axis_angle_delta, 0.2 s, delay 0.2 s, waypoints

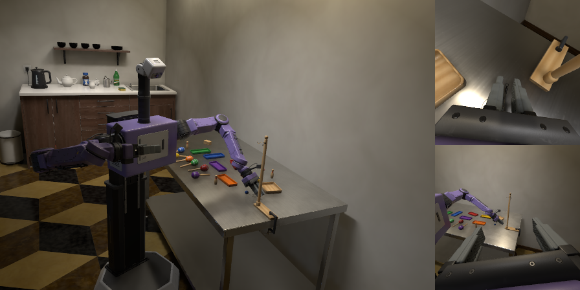R 466 -286 1243, 16 98 -7, 96 -14 26, 94. L 544 415 849, 73 6 -68, 9 -100 0, 20. Base. Camera 1425 -1046 1669, -61 73 -31, 75 66 7

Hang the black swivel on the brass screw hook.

right position: 0.0 0.0 0.0
left position: 0.3 -0.1 -1.5; rotation: -0.01 0.14 0.99 0.4
base: 0.0 0.0 0.0
